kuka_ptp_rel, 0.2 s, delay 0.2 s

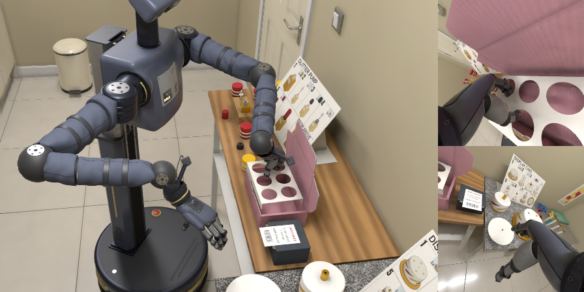R joints 84 98 -90 125 66 -50 35, 440 -419 203, 5 0 -100, 100 0 5, 96, tips 15 -12 123, 21 106 124, 4 106 125, -13 107 122, -28 104 102. L joints 84 -4 -100 71 73 -114 148, 516 -5 125, -8 2 -100, -25 -97 0, 39, tips 16 -19 124, 23 -73 126, 6 -73 125, -10 -43 56, -22 -42 51. Torso joints 718. Base. Camera 767 -1201 1187, -28 73 -62, 92 38 4

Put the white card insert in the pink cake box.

R: PTP_REL {A1 0.01, A2 -0.10, A3 0.02, A4 0.00, A5 -0.06, A6 -0.09, A7 0.10}
L: PTP_REL {A1 -0.56, A2 0.15, A3 -0.40, A4 -2.16, A5 -0.32, A6 1.26, A7 -3.23}
L: GRIP(23.0)
